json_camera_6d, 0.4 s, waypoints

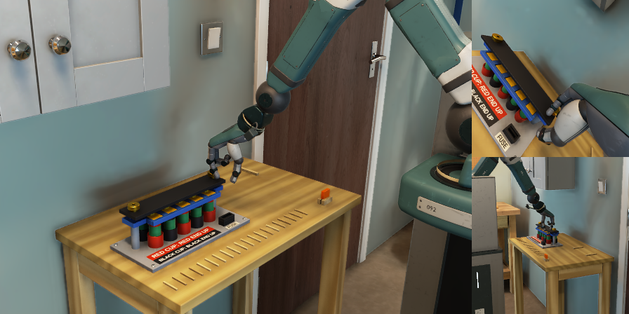R -28 44 1315, -1 93 37, -87 -19 46, 18, tips 15 23 124, 16 67 125, 7 44 74. Base. Camera 628, 2 -93 -35
{"arm": {"position": [-0.028, 0.044, 1.315], "rotation": [-0.495, 0.318, -0.809, -0.869, -0.194, 0.455], "gripper": 0.018, "thumb": [0.015, 0.023, 0.124], "index": [0.016, 0.067, 0.125], "middle": [0.007, 0.044, 0.074]}, "base": [0.000, 0.000, 0.000]}

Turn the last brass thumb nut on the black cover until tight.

{"arm": {"position": [-0.051, 0.040, 1.326], "rotation": [-0.489, 0.317, -0.813, -0.872, -0.192, 0.450], "gripper": 0.019, "thumb": [0.015, 0.023, 0.124], "index": [0.015, 0.071, 0.125], "middle": [0.007, 0.044, 0.074]}, "base": [0.000, 0.000, 0.000]}
